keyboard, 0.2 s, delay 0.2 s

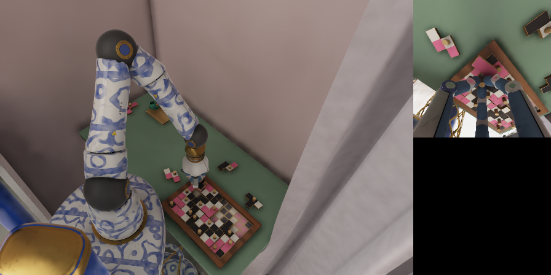R -13 948 585, 0 100 0, 89 0 -46, 7, tips 0 -12 146, 11 6 146, -9 5 146. Base. Camera 1784, 2 77 64, 100 -3 0

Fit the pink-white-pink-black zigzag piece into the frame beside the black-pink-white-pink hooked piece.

> f12 s3 e1 x7
